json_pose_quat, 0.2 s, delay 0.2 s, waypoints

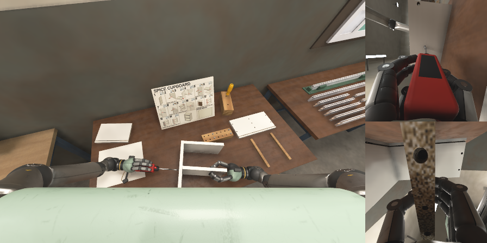R 284 -158 113, 6 100 0, -100 6 -2, 9, tips 0 -12 144, 23 15 146, 0 14 146, -23 14 145. L 312 184 82, -5 -100 -3, 0 3 -100, 35, tips 0 27 145, 23 -25 145, 0 -26 146, -23 12 137. Base. Head 0 57. Camera 123 2 854, 54 0 -84, 0 -100 0
{"right": {"position": [0.284, -0.158, 0.113], "rotation": [0.519, -0.490, 0.512, 0.478], "gripper": 0.009, "thumb": [0.000, -0.012, 0.144], "index": [0.023, 0.015, 0.146], "middle": [0.000, 0.014, 0.146], "ring": [-0.023, 0.014, 0.145]}, "left": {"position": [0.312, 0.184, 0.082], "rotation": [0.018, -0.017, -0.718, 0.695], "gripper": 0.035, "thumb": [0.000, 0.027, 0.145], "index": [0.023, -0.025, 0.145], "middle": [0.000, -0.026, 0.146], "ring": [-0.023, 0.012, 0.137]}, "base": [0.000, 0.000, 0.000], "head": [0.001, 1.000]}

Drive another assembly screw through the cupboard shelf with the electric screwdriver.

{"right": {"position": [0.283, -0.155, 0.110], "rotation": [0.513, -0.492, 0.518, 0.476], "gripper": 0.000, "thumb": [0.000, 0.023, 0.120], "index": [0.023, -0.008, 0.135], "middle": [0.000, -0.007, 0.136], "ring": [-0.023, -0.007, 0.135]}, "left": {"position": [0.312, 0.170, 0.083], "rotation": [0.012, -0.014, -0.716, 0.697], "gripper": 0.021, "thumb": [0.000, -0.011, 0.126], "index": [0.023, 0.001, 0.135], "middle": [0.000, 0.004, 0.134]}, "base": [0.000, 0.001, 0.000]}
